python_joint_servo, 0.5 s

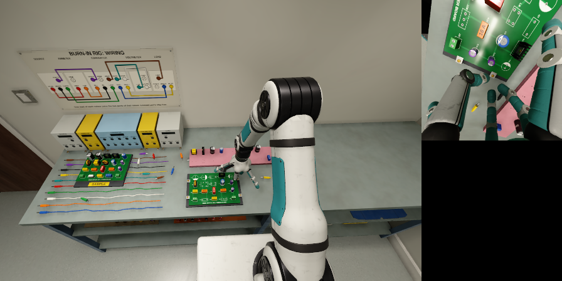R joints -2 40 116 0 23 29, 517 21 82, 0 0 -100, 89 -45 0, 24, tips 0 -20 146, 111 -36 130, 12 16 146, -12 16 147, -112 -36 130. Torso joints 828. Base. Camera 20 185 921, 66 -3 -75, -4 -100 0
arm.servo_j([-0.043, 0.702, 2.026, 0.001, 0.410, 0.508])
arm.gripper.move(0.024)
arm.move_thumb(0.000, -0.020, 0.146)
arm.move_index(0.111, -0.036, 0.130)
arm.move_middle(0.012, 0.016, 0.146)
arm.move_ring(-0.012, 0.016, 0.147)
arm.move_little(-0.112, -0.036, 0.130)
torso.move(0.828)
base.move(0.000, 0.000, 0.000)

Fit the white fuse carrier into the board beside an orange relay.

arm.servo_j([0.207, 0.812, 1.758, 0.009, 0.573, 0.022])
arm.gripper.move(0.023)
arm.move_index(0.112, -0.036, 0.129)
arm.move_ring(-0.012, 0.015, 0.147)
